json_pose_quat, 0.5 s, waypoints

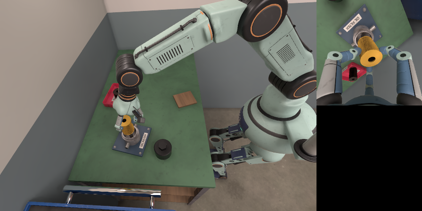R 596 233 163, 25 10 -96, 91 33 27, 47, tips 0 -29 146, 29 18 146, -27 16 146. Base. Camera 371 524 671, 17 -60 -78, -98 -19 -6
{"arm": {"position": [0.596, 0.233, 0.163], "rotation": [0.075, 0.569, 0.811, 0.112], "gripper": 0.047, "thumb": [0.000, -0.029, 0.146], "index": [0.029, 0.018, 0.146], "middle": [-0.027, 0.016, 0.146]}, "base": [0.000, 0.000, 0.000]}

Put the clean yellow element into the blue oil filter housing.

{"arm": {"position": [0.596, 0.233, 0.138], "gripper": 0.033, "thumb": [0.000, 0.003, 0.129], "index": [-0.010, -0.004, 0.122], "middle": [0.009, -0.006, 0.123]}}
